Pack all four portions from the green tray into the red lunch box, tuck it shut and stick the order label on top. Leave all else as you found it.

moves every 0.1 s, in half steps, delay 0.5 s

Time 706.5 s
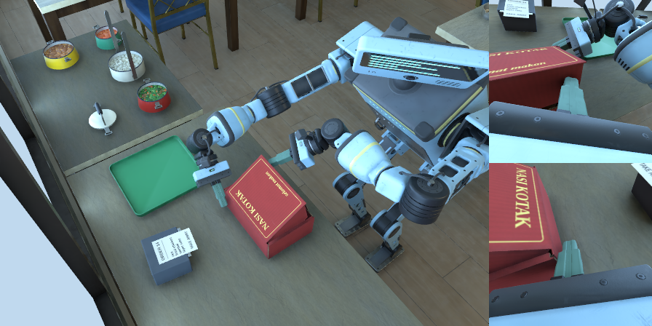C551 R481781432536553423409500458000e522756522 L518760454415552493492500600000e607722394

L499524497499498502500
L497516496499498502500
L501506498
L514498507
L522482513500500496500e501480503
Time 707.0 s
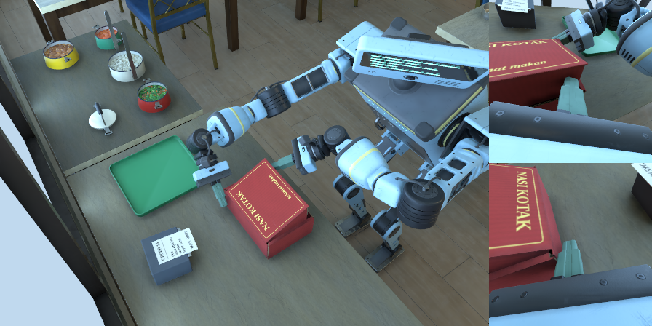C551 R481781432536553423409500458000e522756522 L520767456412548493492500600000e606727394

L521454515501504489500e506454501
R500500500 L513430506501508485500e519438498
L505426485501510485500e532438489
L499440462501508485500
L494462436501506489500
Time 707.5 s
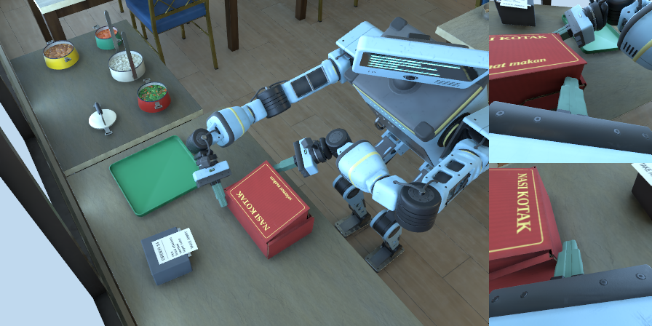C551 R481781432536553423409500458000e522757522 L522769457412547493492500600000e606727394

L492484418500504491500
L491494411501502494500e551502461
L492496422500502496500
L496498455
L498500486
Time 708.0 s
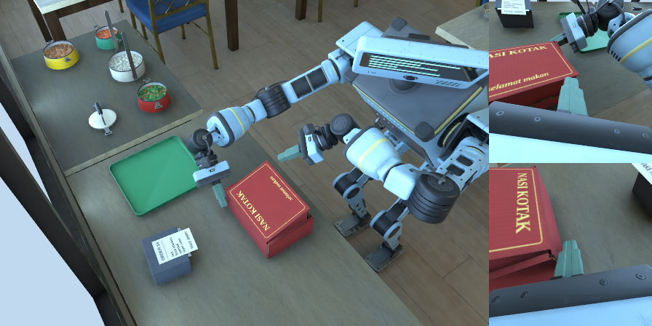C551 R481781432536553423409500458000e522757522 L524753453418558498498500600000e615715390

hold
hold
R485478508498500499500 L498516504500502500500
R468454515496500500500 L496534504500504500500
R465444516488502501500 L497542505500504500500
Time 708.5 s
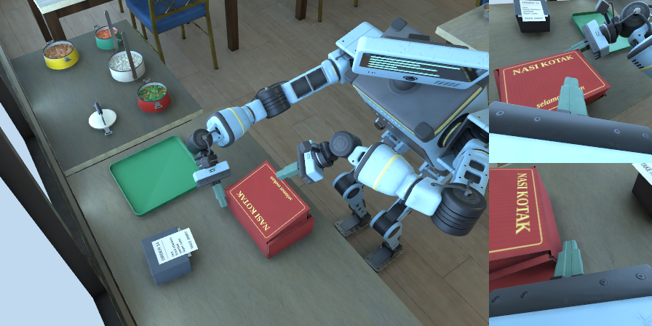C551 R481781431536553423409500458000e522757522 L523751435421561500500500600000e623715384

R473450513475502501500 L505544507500504500500
R475452514466504501510 L509546509e497522496
R477454511462506501506 L512544508e496518498
R479454510462508499505 L510542507e496520496
R479454510462510495500 L507540504e496520498
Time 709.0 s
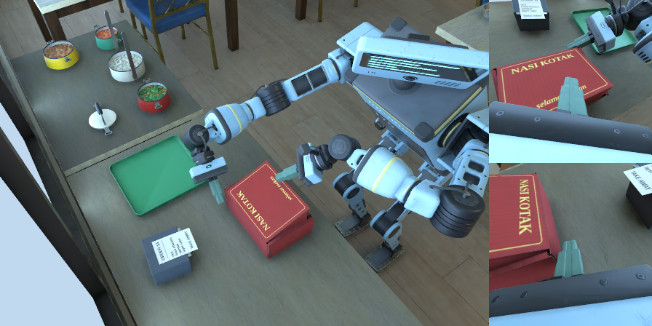C551 R477775433536551422409499458000e522749519 L522756436421561502502500600000e622719383

R477454511463510493504 L505536503
R477452511464510491500 L504530502
R479450510465512489500 L502522501
R479450510467512486500
R478452509469514482504 L502486501
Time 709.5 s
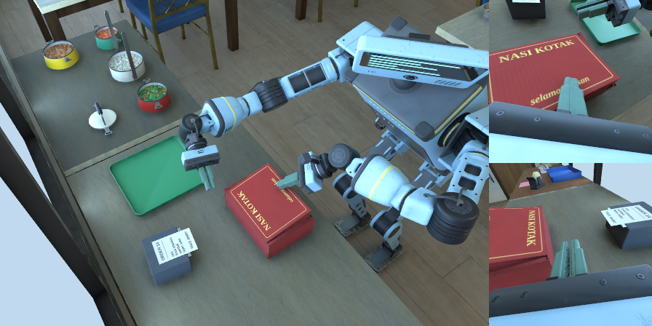C551 R471762437531524408407487465005e519757528 L524767438421561503503500600000e622724382

R479454507470514479500 L504456500
R479458505472514475503 L504438500500506496500
R480460504476512472500 L503438499499514488500e517446502
R482468500481512470503 L496450498500524487500e513454504
R485474499485510468500 L489468499503534490500
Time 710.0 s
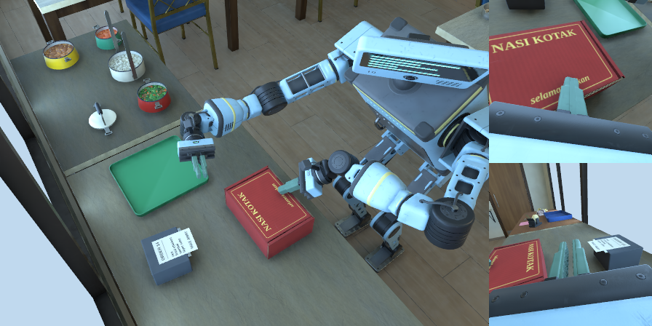C551 R465748440522490403403488479013e520763531 L525772438421561503503500600000e621727382

R487482496488508465503 L481486497504538496500
R490490493492506462500 L479496494504538502500
R491496491495504462500 L479500492502538510500
R493504492498504463500 L484502492500536513500
R496508491501502462504 L488502492500528513500
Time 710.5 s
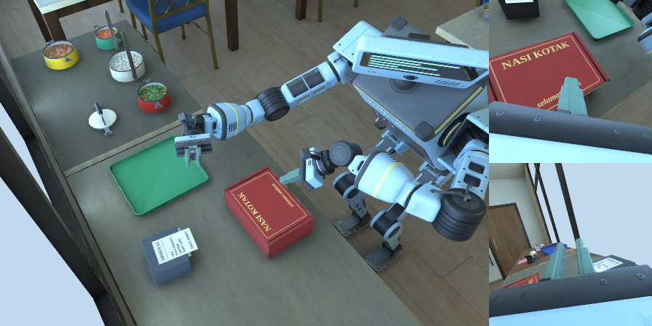C551 R460738441505466406401510491019e523771531 L525758438427567513516499599000e625717382

R496512489501500462500 L496500496
R497514487503498463500
R499518488505498462500
R499520488505498462503
R502522487505496462500
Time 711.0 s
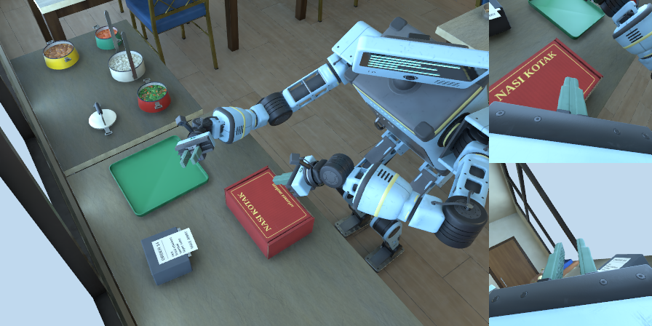C551 R457737439489463408410542494026e526777533 L520758437432563538548499588000e626726379

R502522487505496462500
R502524487507496463500
R502526487508496462503
R504526488508494462500
R504528488507494463500
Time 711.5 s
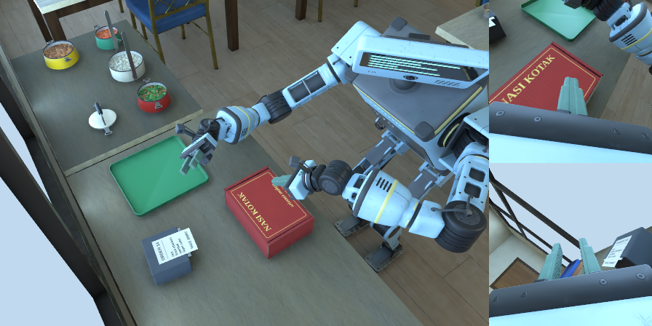C551 R457741436479472406430571494029e524777537 L520757436432561540551500586000e626727379

R504528488509494464500
R506528487510494462500
R505528489510494462500
R505532489509494464503
R506530487509494464500
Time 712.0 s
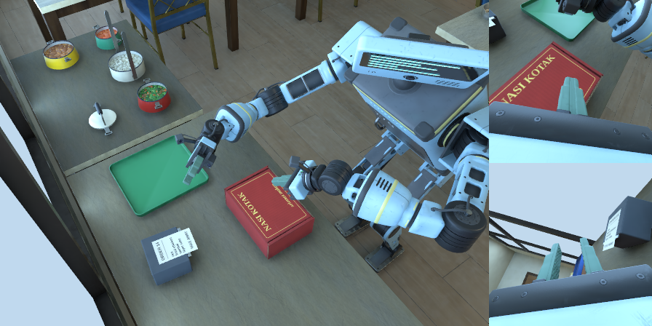C551 R458748432477486404459591497032e521773542 L520757436432561540551500586000e626727379

R505522489508496470500
R503510495
hold
hold
hold
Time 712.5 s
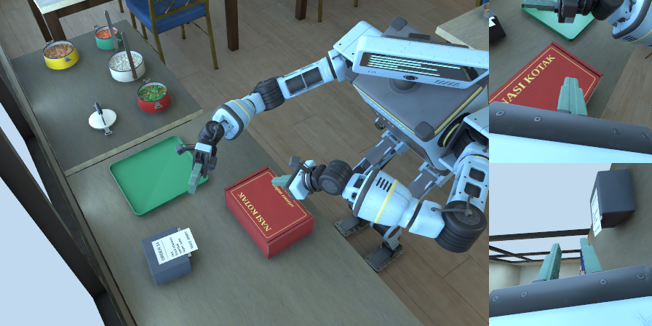C551 R459756429480502402492600504035e518766542 L520757436432561540551500586000e626727379

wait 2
B502502500
B507509500
B513517500
B517524500
B519528500
B519527500
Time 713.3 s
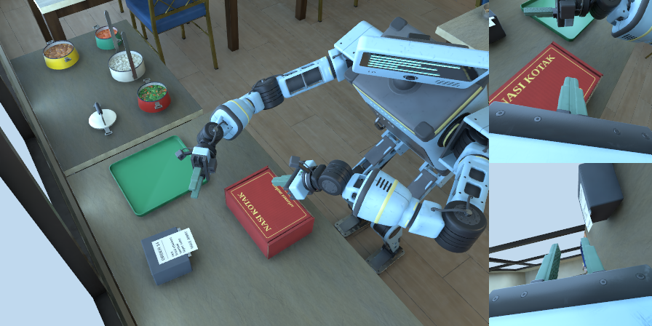C551 R460758428482507402501600507035e518765541 L520757436432561540551500586000e626727379

B515521500
B509513500
hold
hold
hold
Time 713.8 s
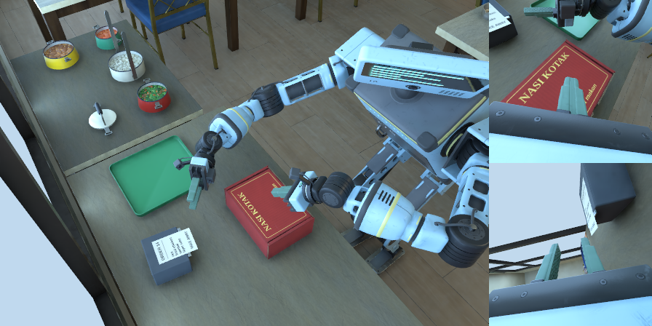C551 R459758415482507402501600507035e517765526 L520758423432561540551500586000e625727364

hold
hold
hold
hold
R505516476500496500500
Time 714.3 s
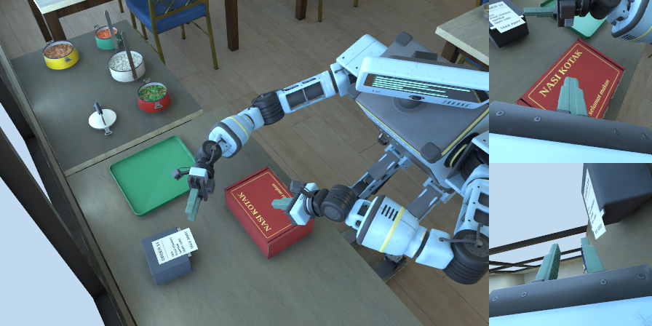C551 R459758409482507402501600506035e517765522 L519757417432561540551500586000e625727360

R511534456500494500500
R511552465501494498500
R504558488
R498556495
R498550486
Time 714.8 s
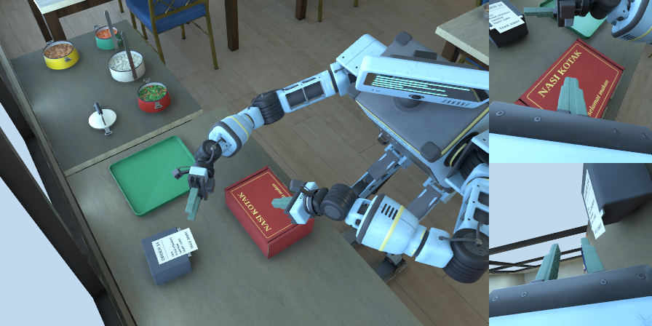C551 R459758409482507402501600507035e518765520 L519757417432561540551500586000e625727360

R496548473
R494548463
R492548453
R492550445508500497473
R494550450
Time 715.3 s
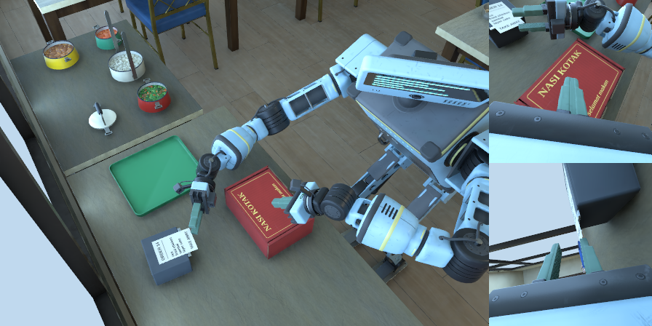C551 R460768403486505401500600505030e522770512 L520757418432561540551500586000e625727360

R494496499498500499516 B500500500
hold
hold
R497502505503500499500
hold
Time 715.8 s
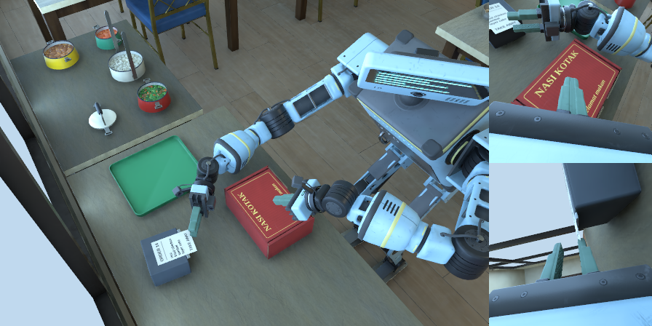C551 R459772398485505401500600505000e525766501 L520757418432561540551501586000e625727360

R498500499502500501504
R496508498503506499500
R492514498503510499500 L500502500
R483516494504512500500 L500502500
R478508491504512500500
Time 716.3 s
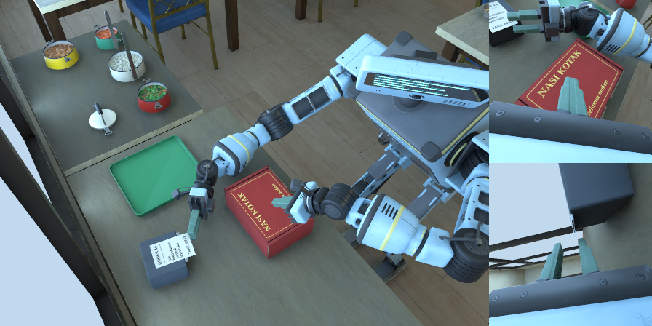C551 R459770399486504401500600504026e524768506 L519757417432561540551500586000e625727360

hold
hold
R497500501
hold
hold
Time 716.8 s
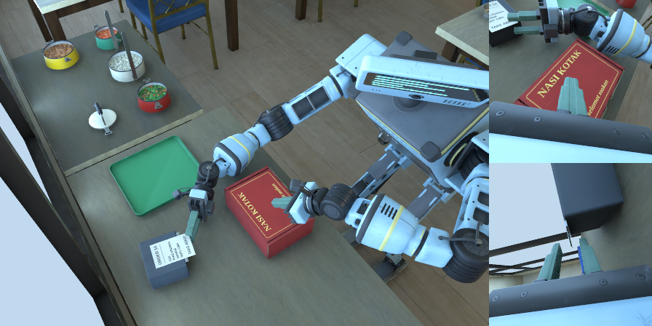C551 R456773399479507403501600507030e524767505 L519758418432561540551500586000e625727360

hold
hold
R502500501
R504500502
hold
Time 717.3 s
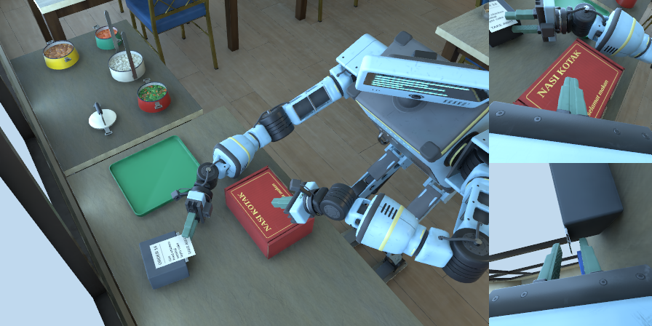C551 R455773398477508403501600507030e524767504 L519758418432561540551500586000e625727360

hold
hold
R500500500501500498470
hold
hold
hold
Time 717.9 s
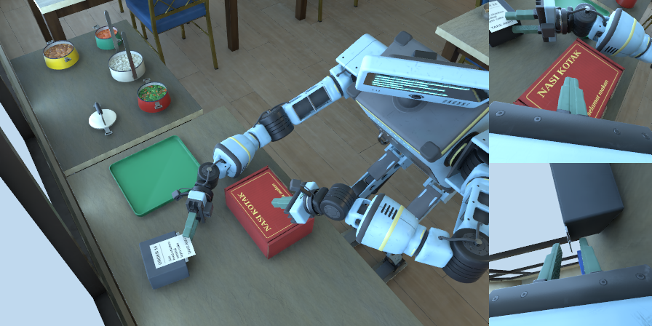C551 R455773398477507403501600507030e524767505 L519758418432561540551500586000e625727360

hold
hold
hold
hold
R498488499
